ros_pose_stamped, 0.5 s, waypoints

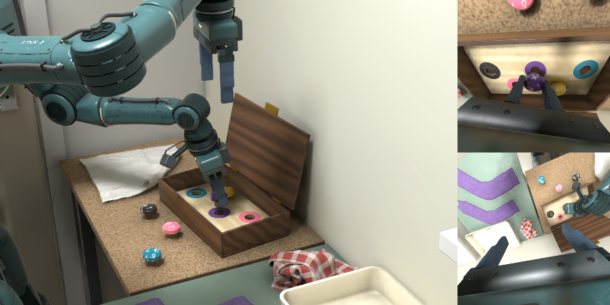R 464 -255 387, 0 0 -100, 0 100 0, 110. L 518 -56 55, 25 -2 -97, 6 100 0, 36. Base. Camera 121 -1456 841, 26 87 -43, 95 -30 -3
right_pose: {position: {x: 0.4636, y: -0.2546, z: 0.3866}, orientation: {x: 0.001, y: 1.000, z: 0.000, w: 0.000}}
right_gripper: {position: 0.1100}
left_pose: {position: {x: 0.5180, y: -0.0558, z: 0.0554}, orientation: {x: 0.028, y: 0.992, z: -0.005, w: 0.125}}
left_gripper: {position: 0.0357}
base: {forward: 0.0000, left: 0.0000, turn_left: 0.000}

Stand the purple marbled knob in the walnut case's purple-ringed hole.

left_pose: {position: {x: 0.5180, y: -0.0553, z: 0.0506}, orientation: {x: 0.028, y: 0.992, z: -0.006, w: 0.125}}
left_gripper: {position: 0.0237}
